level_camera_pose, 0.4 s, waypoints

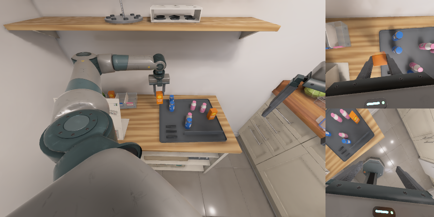R 388 269 183, 0 100 0, 71 0 -71, 128. L -26 515 625, -2 98 17, 99 0 11, 47. Base. Head 45 47. Camera 725, 0 73 68, 100 0 0
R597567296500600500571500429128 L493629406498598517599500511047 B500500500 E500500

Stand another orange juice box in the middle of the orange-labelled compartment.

L451630417498599517599500510037 E499500
